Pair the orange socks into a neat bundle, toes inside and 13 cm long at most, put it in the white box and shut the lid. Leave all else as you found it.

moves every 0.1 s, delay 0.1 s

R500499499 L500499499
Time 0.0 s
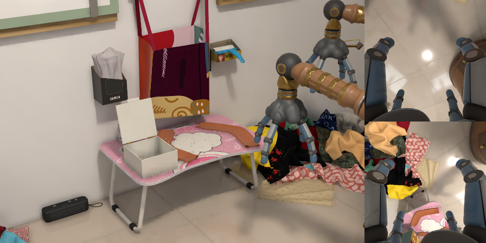C523 R640681759500600500430500428195t500390679i609500679m500609679r391500679e739617726 L581702654500600500570500572195t500610679i610500679m500390679r390500679e652641578

R501498497500505500500t500506500i494500500m500494500r506500500 L496499494
R502497492500512500500t500512500i489500500m500489500r511500500 L489498487
R504496486500520500500t500511500i489500500m500489500r511500500 L480496477
R505496482500528500500t500508500i489500500m500489500r511500500 L473494468
R506495479500532500500t500505500i489500500m500489500r511500500 L469494463
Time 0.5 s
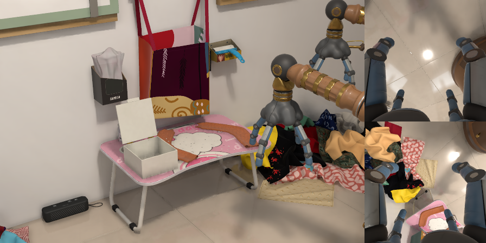C523 R642680754499600499412499452173t500403679i596500679m500596679r404500679e740622720 L573701645500600500570500572195t500610679i610500679m500390679r390500679e651641577

R506495478501534499500t500505500i489500500m500489500r511500500 L468494462
R506495479500534499500t500506500i489500500m500489500r511500500 L467493461
R506495478500533499500t500507500i489500500m500489500r511500500e497514474 L467493461
R506495478500533499500t500508500i489500500m500489500r511500500e497513474 L467494462
R506495478500534499500t500508500i489500500m500489500r511500500e495513472 L468494462
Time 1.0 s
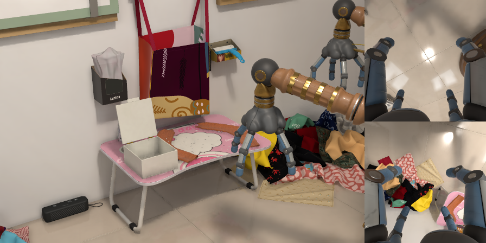C523 R645678743500600500400500509148t500412679i580500679m500580679r420500679e739630706 L557698625500600500570499571195t500610679i610500679m500390679r390500679e649641576

R506495479500534500500t500509500i489500500m500489500r511500500e495512471 L468493461
R506495479500534500500t500509500i489500500m500489500r511500500 L468493462
R506495478500533499500t500509500i488500500m500488500r512500500 L468494462
R506495478500533499500t500509500i488500500m500488500r512500500 L468493462
R506496481500530499500t500510500i488500500m500488500r512500500e498506479 L471494465
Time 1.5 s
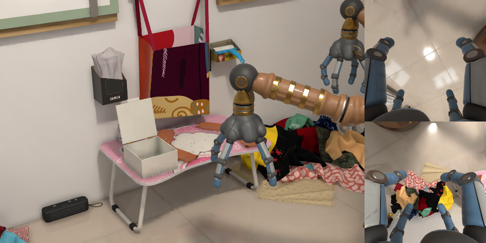C523 R649675732500600500426500568117t500427679i563500679m500563679r437500679e737637689 L540695604501600500570499571195t500610679i610500679m500390679r390500679e640640578

R505496485500525499500t500512500i487500500m500487500r513500500e506502496 L476495472
R505496487500522499500t500512500i487500500m500487500r513500500e513498510 L479495475
R505497486500524500500t500512500i487500500m500487500r513500500e517496516 L478494474
R506496482500528500500t500513500i487500500m500487500r513500500e519496517 L474494469
R507496479499532500500t500513499i487500499m500487499r513500499e519495517 L474494468
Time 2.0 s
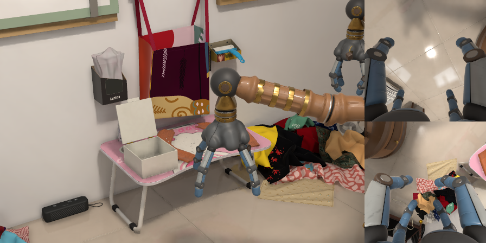C523 R651673722500600501474499597075t500447679i542500679m500542679r458500679e744637687 L525692586501600500570499572195t500610679i610500679m500390679r390500679e627637579

R507495479499533500500t500513499i492500499m500492499r512500499e517495516 L479494475
R507495482499530500500t500513500i494500500m500494500r506500500e513495514 L487496484
R506497486499523500500t500511500i495500500m500495500r504500500e509496510 L495498493
R504498491499514500500t500501500i497500499m500497499r503500499e505497507 L499498499
R502499496t500507496i485500494m500485494r514500494e501498504
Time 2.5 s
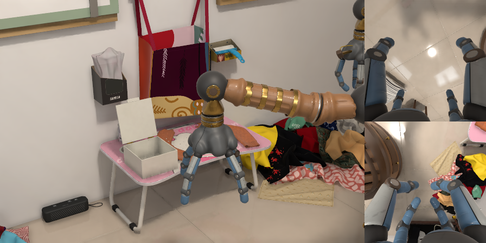C523 R654671713500600501522499597047t500465679i532500679m500532679r469500679e750635693 L519691578501600500570500572195t500610679i610500679m500390679r390500679e621634579

R501499499499501500500t500505500i499500500m500499500r501500500e499499502
Rt500507498i493500497m500493497r507500497
Rt500512495i484500492m500484492r516500492
Rt500499501i505500502m500505502r495500502
Rt500500501i500500501m500500501r499500501
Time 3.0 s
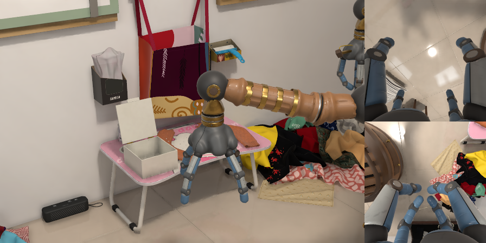C523 R654671713500600500523500597022t500476675i517500673m500517673r483500673e750635693 L519691578500600500570500572195t500610679i610500679m500390679r390500679e621634579

Rt500494504i513500506m500513506r486500506 L501498500
hold
hold
Ri503500501m500503501
hold
hold
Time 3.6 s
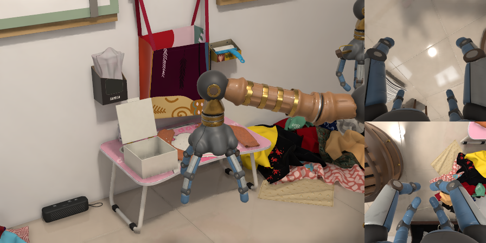C523 R654671713500600500523500597041t500470679i530500679m500530679r470500679e750635693 L519690578500600500570500572195t500610679i610500679m500390679r390500679e622634579

B503503499
B508508497
B514515494
R500500499 B519521492
B525527489
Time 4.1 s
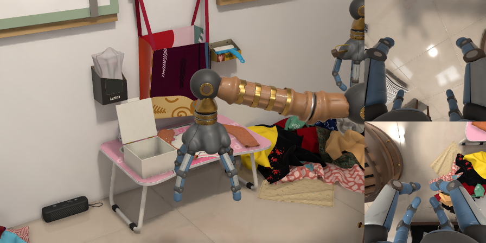C523 R650671714500600500525500597041t500470679i530500679m500530679r469500679e747635693 L512690580500600500571500571195t500610679i610500679m500390679r390500679e617634579

B530532487
B535537485
B538540484
B542544483
B545547482
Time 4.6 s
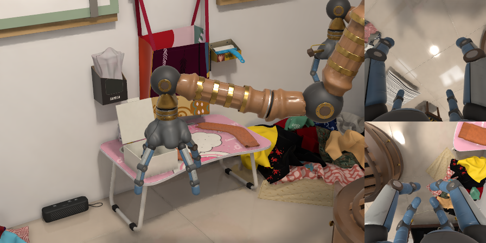C523 R627671716500600500530500595041t500470679i530500679m500530679r469500679e721635690 L481690592500600500575500566195t500610679i610500679m500390679r390500679e584634585

B546549480
B547550480
B548550480
B548550480
B547549480
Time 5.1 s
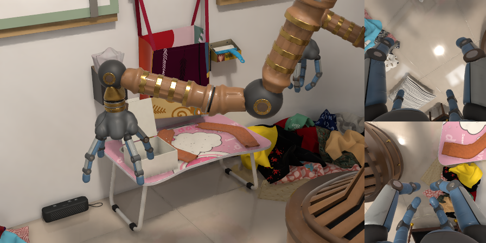C523 R598671722500600500538500593041t500470679i530500679m500530679r469500679e690635688 L444690609500600500580500560195t500610679i610500679m500390679r390500679e545634595

B544547481
B541544483
B538540484
B535536485
B530532487
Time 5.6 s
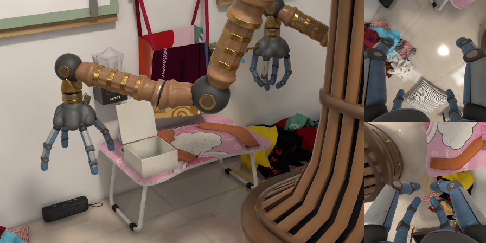C523 R574671729500600500544500590041t500470679i530500679m500530679r469500679e664635689 L413690626500600500584500555195t500610679i610500679m500390679r390500679e513634605

B525527490
B519521492
B514514494
B508508496
hold
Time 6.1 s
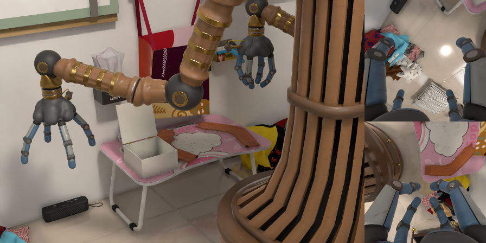C523 R564671732500600500546500589041t500470679i530500679m500530679r469500679e653635690 L400691634500600500585500553195t500610679i610500679m500390679r390500679e501635610

hold
hold
hold
hold
hold
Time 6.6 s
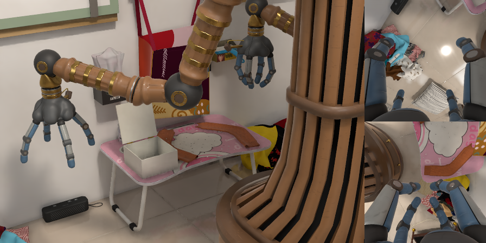C523 R564671732500600500546500589041t500470679i530500679m500530679r469500679e652635690 L400690634500600500585500553195t500610679i610500679m500390679r390500679e500634610

hold
R501501500 L501500500
R501506500e499506501 L501505500e499506501
R501513500e499514501 L501512500e499514501
R501519499e499520500 L500519500e499520500
R501524499e500521499 L500524500e500521500
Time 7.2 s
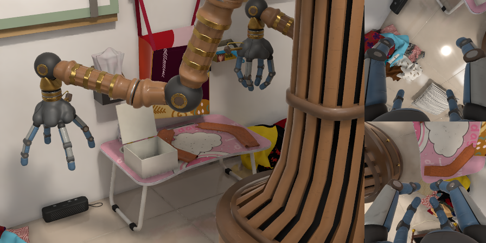C523 R564675732500600500546500589041t500470679i530500679m500530679r469500679e652641690 L400695634500600500585500553195t500610679i610500679m500390679r390500679e500640610

R501526500e500521499 L501525499e500521500
R501522500e500520500 L501521499e500520500
R501518499e499520501 L500518500e499520501
R501520500e499520501 L500519500e499520501
R500520500e499520501 L501519500e500520500
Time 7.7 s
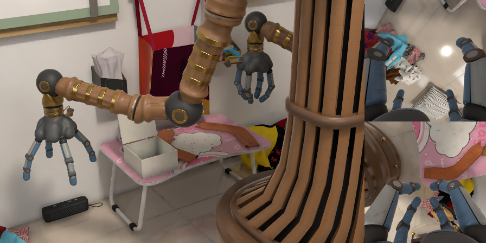C523 R564687732500600500546500589041t500470679i530500679m500530679r469500679e653650689 L400706634500600500585500553195t500610679i610500679m500390679r390500679e500649610

R500519500e499520501 L501518500e500520500
R501517500e499520501 L500516500e499520501
R501512500e498518502 L500511500e498518501
Le499509501
hold
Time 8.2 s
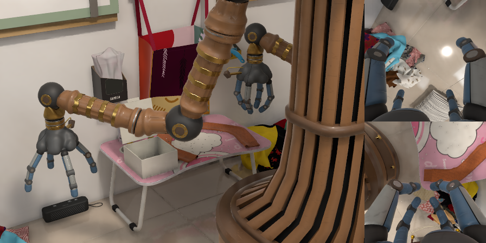C523 R564697732500600500546500589041t500470679i530500679m500530679r469500679e652661690 L400716634500600500585500553195t500610679i610500679m500390679r390500679e500660610

hold
hold
hold
R500510502
R498522505
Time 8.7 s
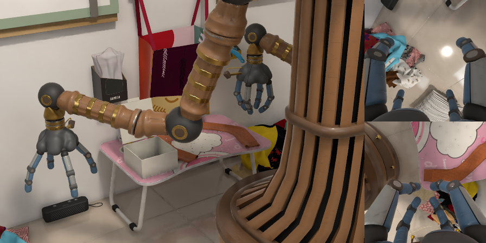C523 R564697733500600500546500589041t500470679i530500679m500530679r469500679e652661690 L400716634500600500585500553195t500610679i610500679m500390679r390500679e499660610

R497535507
R497543508e503501497
R498544506e504501498
R499540504
R500531501
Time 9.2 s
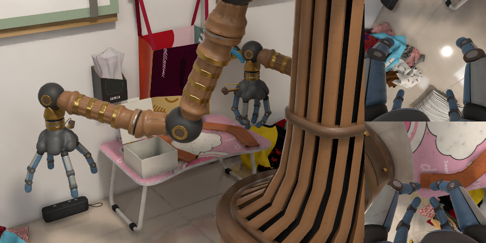C523 R562718736501600500546500589041t500470679i530500679m500530679r469500679e653662688 L400716634500600500585500553195t500610679i610500679m500390679r390500679e499660610

R501522501
R500519500
R500518500
R501517500
R501514500
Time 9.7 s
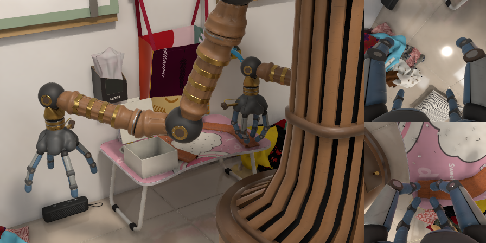C523 R562730736501600500546500589041t500470679i530500679m500530679r469500679e653662686 L400716634500600500585500553195t500610679i610500679m500390679r390500679e499660610

R501508500
hold
hold
hold
R500499500t500502500i498500500m500497500r502500500
Rt500504500i495500500m500495500r504500500
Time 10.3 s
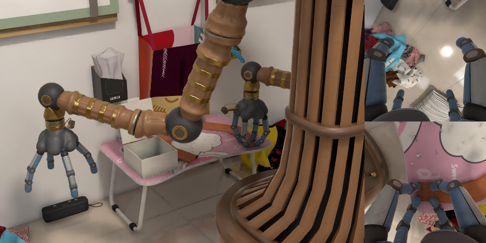C523 R562733736500600500546500589040t500470679i530500679m500530679r470500679e653662686 L400716634500600500585500553195t500610679i610500679m500390679r390500679e499660610

Rt500504500r505500500
Rt500504500i495500500m500495500r505500500
Rt500504500i495500500m500495500r505500500
Rt500504500i495500500m500495500r505500500
Rt500504500i495500500m500495500r505500500
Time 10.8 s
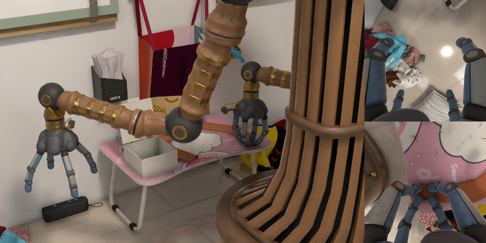C523 R562733736500600500546500589026t500477679i523500679m500523679r477500679e653662686 L400716634500600500585500553195t500610679i610500679m500390679r390500679e499660610

Rt500504500i495500500m500494500r505500500
Rt500504500i495500500m500494500r505500500
Rt500504501i494500500m500494500r505500500
Rt500504501i494500500m500494500r505500500
Rt500505500i494500499m500493499r506500500
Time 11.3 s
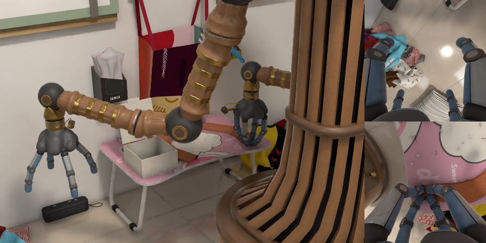C523 R562733736500600500546500589012t500483679i515500680m500515680r484500679e653662686 L400716634500600500585500553195t500610679i610500679m500390679r390500679e499660610

Rt500506499i494500499m500493499r506500499
Rt500506499i493500499m500492498r506500499
Rt500503499i493500499m500497498r507500499
Rt500501499i497500498r507500499
R501501499m501497498r508500500
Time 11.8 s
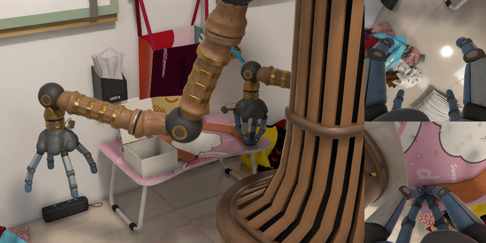C523 R562733736500600500546500589008t500485680i513500681m499513681r487500681e653662686 L400716634500600500585500553195t500610679i610500679m500390679r390500679e499660610

Rt500507497i490500495m501490496r507500495
Rt500510495i485501493m501486493r510500492
Rt500512494i482501491m501483491r513500490
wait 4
R500500500
hold
hold
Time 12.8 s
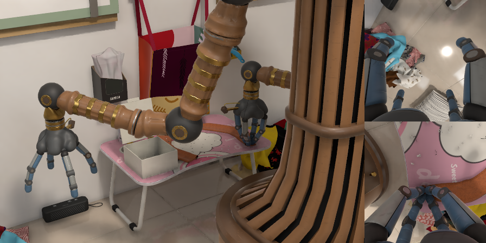C523 R562733736500600500546500589007t500486680i513499681m499512681r491500679e653662686 L400716634500600500585500553195t500610679i610500679m500390679r390500679e499660610

hold
hold
R501499500
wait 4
R500499499
hold
R500498500
R500492501
R500484503
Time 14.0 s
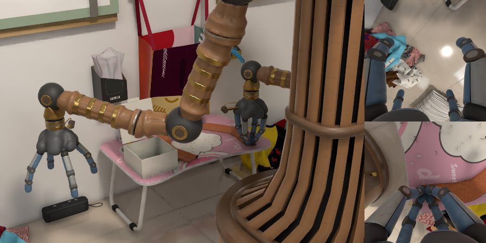C523 R562732736500600500546500589007t500486680i513499681m499512681r491500679e653662686 L400716634500600500585500553195t500610679i610500679m500390679r390500679e499660610

R500476504
R499474505
R499483503e498498507
R500494501
hold
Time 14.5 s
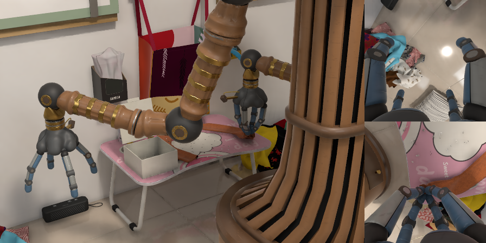C523 R561722738500600500546500589006t500486680i513500681m499512681r491500679e652662688 L400716634500600500585500553195t500610679i610500679m500390679r390500679e499660610

hold
hold
hold
hold
hold
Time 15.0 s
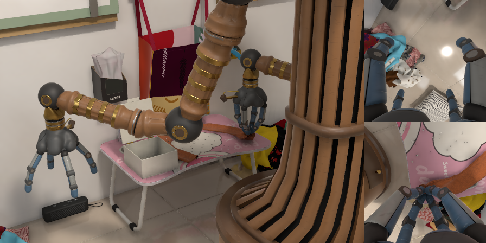C523 R561722738500600500546500589006t500486680i513500681m499512681r491500679e652662689 L400716634500600500585500553195t500610679i610500679m500390679r390500679e499660610

hold
hold
R500495500500497500500
R499490501500494500500
R499484503500491500500
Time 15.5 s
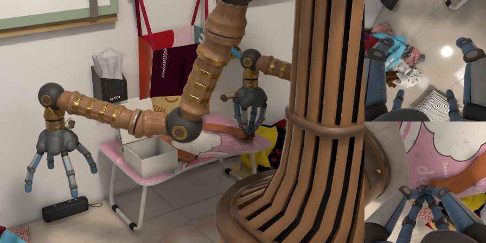C523 R561721738500600500545500590006t500487680i513500681m500512681r491500679e652661689 L400716634500600500585500553195t500610679i610500679m500390679r390500679e499660610

R499480504500488501500
R498475505500485501500
R498472505499484500500
R498471506500483500500e503486529
R499472506500482500500e505485530
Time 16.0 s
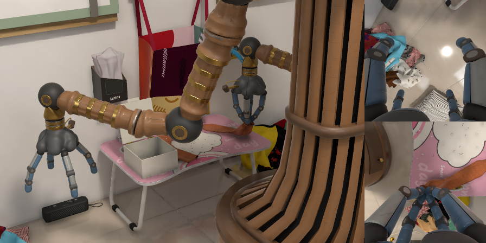C523 R560709741500600500522500598004t500487680i511501681m501511680r491500679e653658699 L400716634500600500585500553195t500610679i610500679m500390679r390500679e499660610

R499472506500482500500e506482533
R499472506499482500500e509475542
R499472506499482500500e511468546
R500472506499482500500r512500493e510466544
R500473506499482500500e509465541
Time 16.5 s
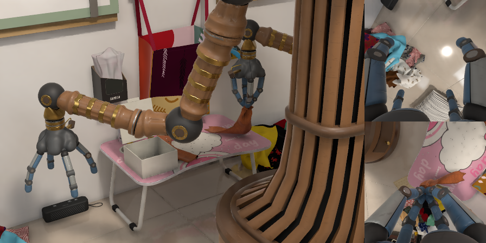C523 R559692744500600500484500599004t500487680i511501680m501511680r491500679e658642724 L400716634500600500585500553195t500610679i610500679m500390679r390500679e499660610

R500473506499482501500e508463539
R500473507499482501500e507461537
R501474507499482500500e506459535
R502475507499482500500e506458532
R503475508499482501500e507458528
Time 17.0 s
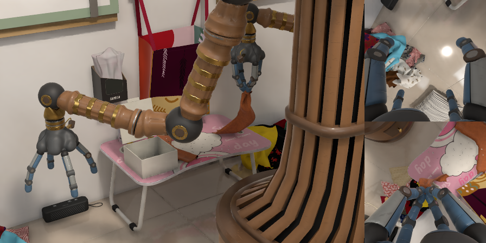C523 R559679748500600500454500589004t500487680i511501680m500511680r491500679e661625740 L400716634500600500585500553195t500610679i610500679m500390679r390500679e499660610

R505475509499482501500e507466521
R507475509500482500500e506474514
R508476510500482500500e506478511
R509476511499482500500
R509478511499483500500
